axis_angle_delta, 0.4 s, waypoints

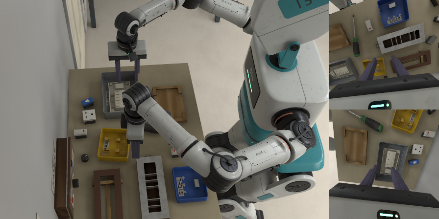R 562 -102 120, 1 0 -100, 99 11 1, 52. L 524 199 131, 0 0 -100, 5 100 0, 56. Base. Camera 510 872 1243, -6 -59 -80, -100 2 5

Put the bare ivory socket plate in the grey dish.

right position: -5.3 -1.4 4.3; rotation: 0.16 0.98 -0.08 0.4
left position: 0.0 0.0 0.0; rotation: -0.22 -0.95 0.22 0.1
base: 0.0 0.0 0.0
